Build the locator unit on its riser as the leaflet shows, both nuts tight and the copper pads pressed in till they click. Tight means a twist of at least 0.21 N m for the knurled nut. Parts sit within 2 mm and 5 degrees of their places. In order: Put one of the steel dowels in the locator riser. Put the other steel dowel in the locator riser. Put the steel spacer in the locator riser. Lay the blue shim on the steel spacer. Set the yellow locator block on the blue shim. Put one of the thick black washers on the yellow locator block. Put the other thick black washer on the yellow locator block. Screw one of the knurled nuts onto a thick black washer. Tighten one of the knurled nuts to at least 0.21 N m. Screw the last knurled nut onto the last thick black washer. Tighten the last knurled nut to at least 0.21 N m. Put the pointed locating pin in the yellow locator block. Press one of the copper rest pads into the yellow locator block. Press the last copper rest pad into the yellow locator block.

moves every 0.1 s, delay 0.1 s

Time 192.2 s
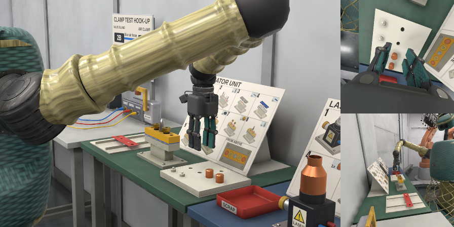C513 R530607603499600501586500551039e545508490

R510512484
R505508492
R502503497
hold
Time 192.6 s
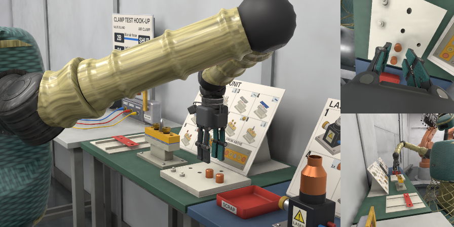C513 R534611597500600500586500551039e545511485

hold
R499500500
hold
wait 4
R500504500
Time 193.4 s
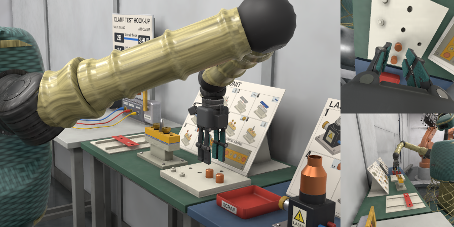C513 R534612597500600500586500551039e545511485

R500509500
R500515500
R500520500
R500519501
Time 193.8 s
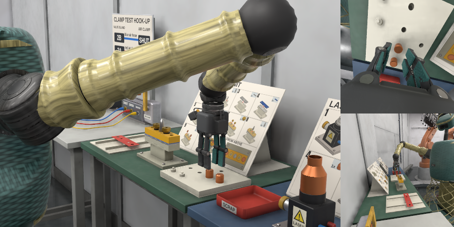C513 R534618597500600500586500551039e547513487

R500514501
R499508500
R499505500
hold
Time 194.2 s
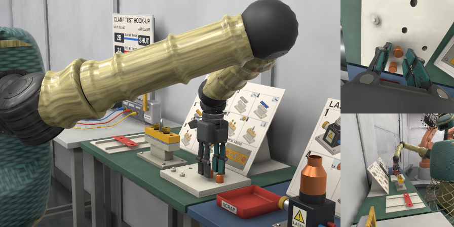C513 R534623597500600500586500551039e548515488

hold
R500500500500500499474
hold
hold
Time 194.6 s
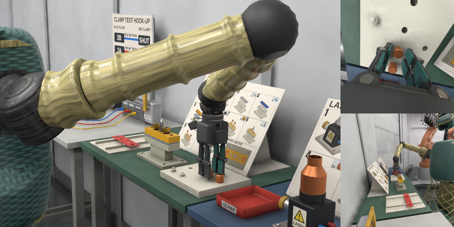C513 R534623597501600500586499551023e547514489

hold
R499499500
hold
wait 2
R500494500
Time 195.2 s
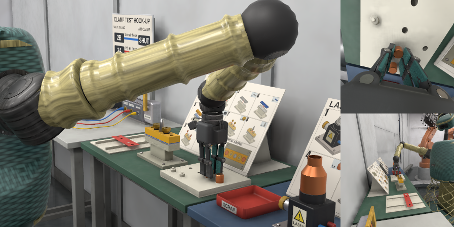C513 R534623597501600500586499551023e547514489

R500486501
R498478502
R495472506
R488470518
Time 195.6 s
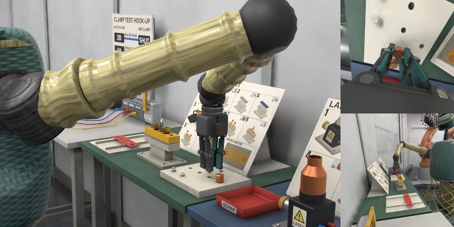C513 R533614598501600500586499551023e546511487

R481472530
R476477537
R474480539
R474483540e497488542
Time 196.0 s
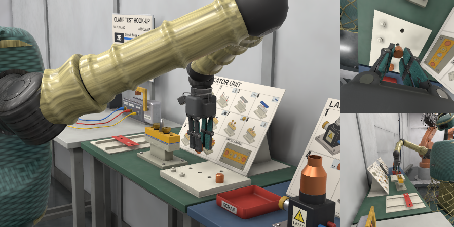C513 R524603613501600500586499551023e544502503

R473486540e496490543
R473489542
R473490540
R477493535
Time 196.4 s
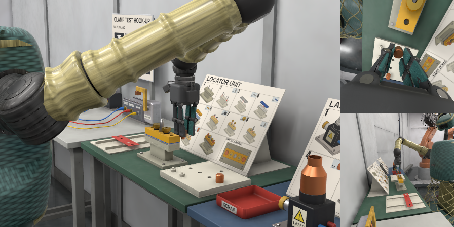C513 R512598631501600500586500551023e541497523

R482496528
R488499519
R493501511
R496501505
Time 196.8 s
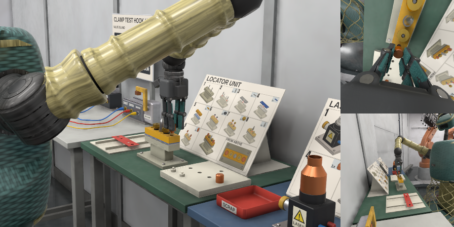C513 R507598640501600500586499551023e539496534

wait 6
R500499500
hold
hold
hold
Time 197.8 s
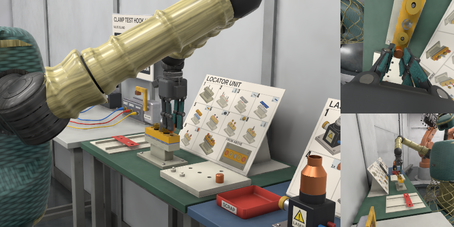C513 R506598641501600500586499551023e539496534

R500503500
R501506500
R501506501
R500505501
R499505500
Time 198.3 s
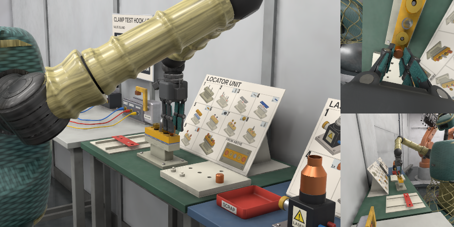C513 R507600641500600500586500551023e540497535

R500506500
hold
hold
R500503500
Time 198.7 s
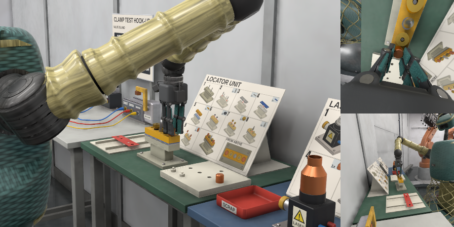C513 R507601641501600501586499551023e540497535

R500504500
R500506500
R500508500
R500510500
R500510501
hold
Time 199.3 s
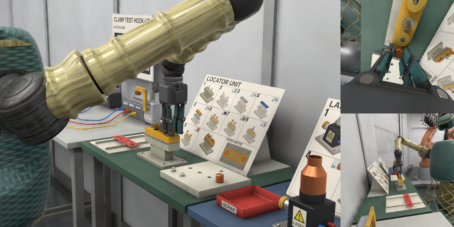C513 R507602641501600501586499551023e540498535

hold
R500507500
R500504500
R500501500
R500498501
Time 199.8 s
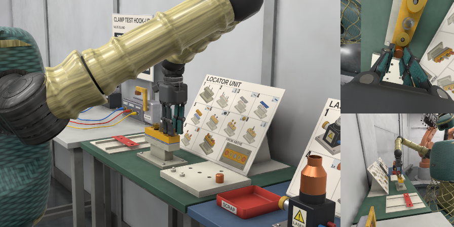C513 R507602641500600501586499551023e540497535

hold
hold
R500498501500500501512
R500499501
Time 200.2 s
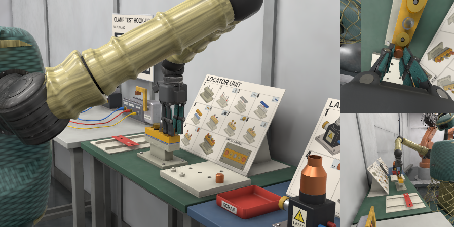C513 R507602641500600500586500551025e540497535

hold
hold
hold
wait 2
R500495500
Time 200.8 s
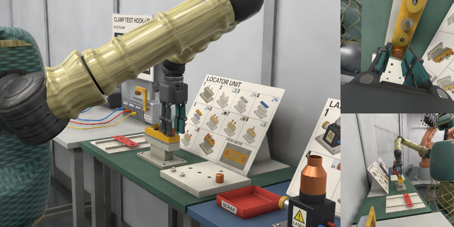C513 R507601641500600500586500551035e540498535

R500489499
R501482497
R504481492500500500504
R512489480
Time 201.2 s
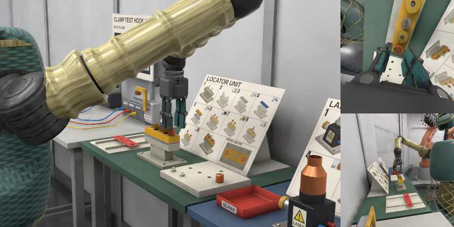C513 R508595639500600501586500551036e539495531

R520500468
R525508462
R526511460
R525512461
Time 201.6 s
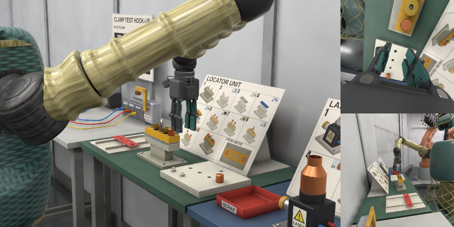C513 R518597624500600501586500551039e543498513

R524512461
R524514461
R525515462
R524516462
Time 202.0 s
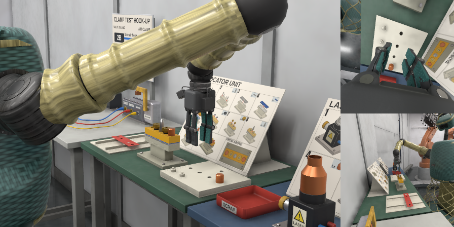C513 R528603606500600501586500551039e545505494

R523515464
R519513470
R515512476
R509510485
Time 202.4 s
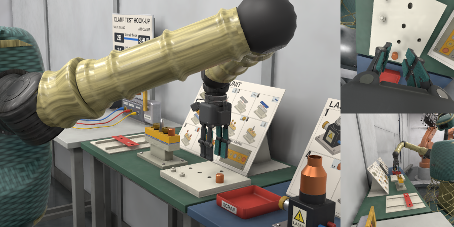C513 R537610592499600501586500551039e544512478

R505506492
R502503497
hold
hold
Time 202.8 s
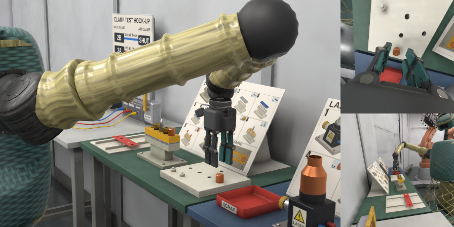C513 R539612590500600500586500551039e544513476

hold
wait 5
R500504500
R500509500
R499516500
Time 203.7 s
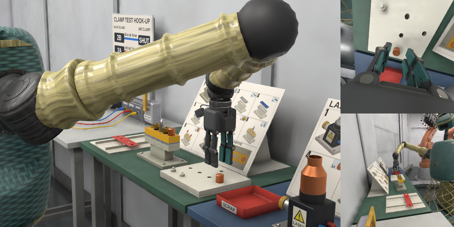C513 R539613590500600500586500551039e545514477

R499520501e504508505
R499518501e504509504
R500514500
R500509500
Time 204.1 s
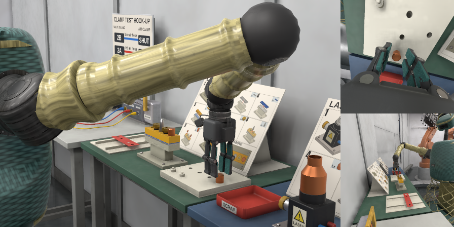C513 R538621590500600500586500551039e546517479

R499505500
R499501500500501499500
R500500500
R500500500500500500500
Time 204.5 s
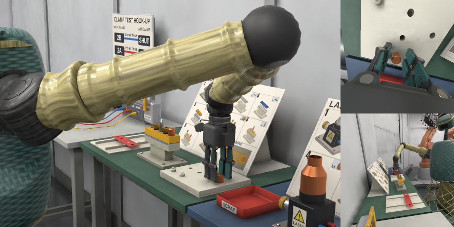C513 R538623590500600500586500551039e546517479

R500500500500500500474
R500499501500500500500
R499499501
hold
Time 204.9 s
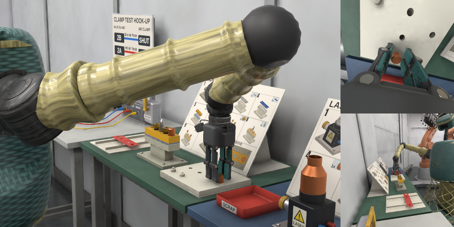C513 R539623590500600500586500551023e546517480

hold
hold
R500494500
R499486500
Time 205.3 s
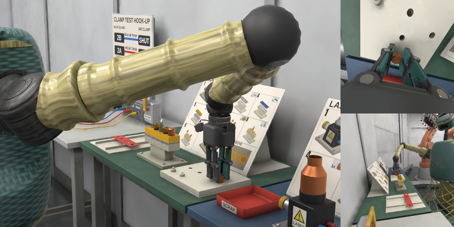C513 R539622590500600500586500551023e546517479

R498478501
R496472505
R491467515
R485466524
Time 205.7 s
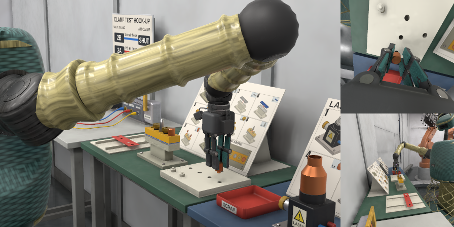C513 R537610592500600501586500551023e544512480

R480468532
R477472535
R476476537
R476478538e498484539
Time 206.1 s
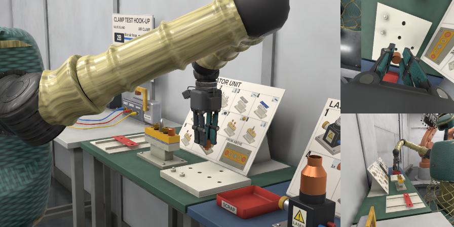C513 R527598608500600500586500551023e543502495

R475480539
R474482540
R473484541
R474485541
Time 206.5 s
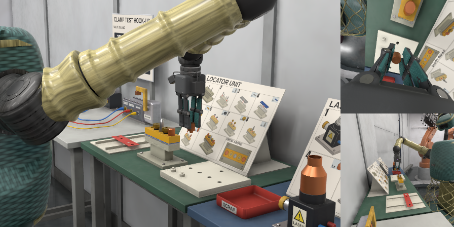C513 R516590626500600500586500551023e541495514

R474487541
R474489542
R473493542
R473495542
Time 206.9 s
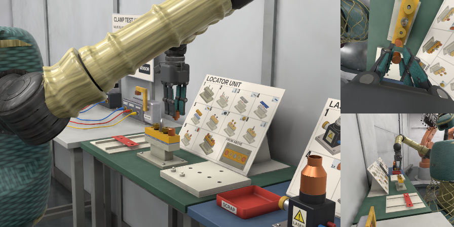C513 R505585644500600500586500551023e536490534

R473498542
R473502542
R474510541
R477517537
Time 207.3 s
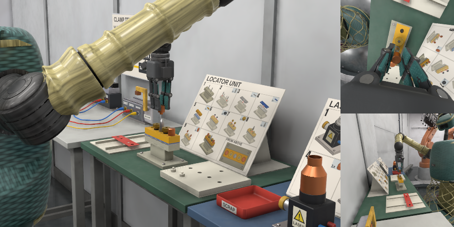C513 R493586663500600500586500551023e529490555

R483523527
R490525516
R496520507
R499513502
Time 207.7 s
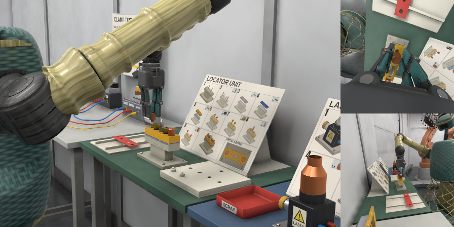C513 R488596671500600500586500551023e527495566

R500506500
hold
hold
hold
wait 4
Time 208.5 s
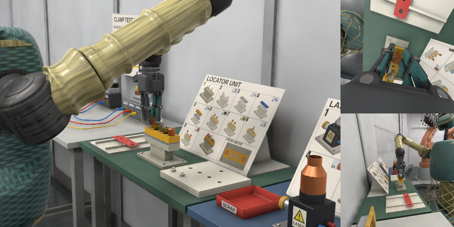C513 R488598672500600500586500551023e527495567

hold
R500502500
R501505501
R501506501
R500506500
R499506500
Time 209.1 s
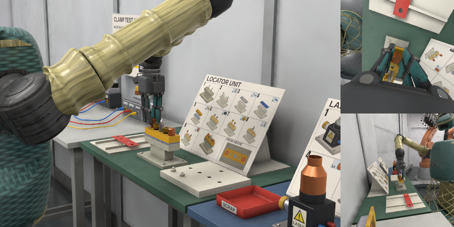C513 R489600672500600500586500551023e528496567

R499507500
R499508500
hold
hold
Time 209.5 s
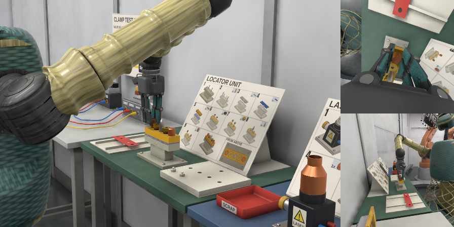C513 R489600672501600501586499551023e527496568

R500504499
R500500499
R499497500
R499494500
hold
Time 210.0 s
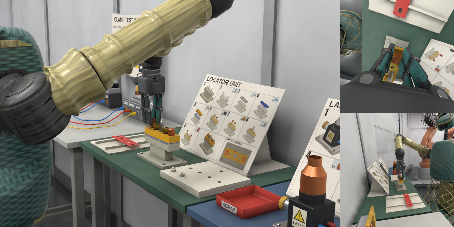C513 R489599672500600500586500551023e527496567

hold
hold
R500499500
hold
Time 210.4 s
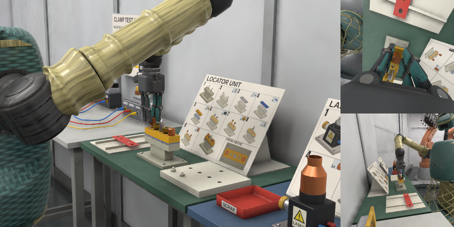C513 R489598672500600500586500551023e527496567

hold
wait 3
R499502500
R499504499
R499505499
